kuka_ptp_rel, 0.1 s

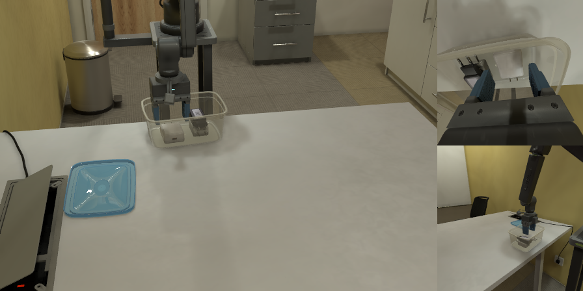R joints 3 41 120 0 19 -9, 358 -70 66, 0 0 -100, 10 -99 0, 65. Camera 1662 -155 721, -86 14 -50, 16 99 0

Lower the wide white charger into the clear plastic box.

PTP_REL {A1 0.00, A2 -3.55, A3 0.53, A4 0.04, A5 3.02, A6 -0.04}
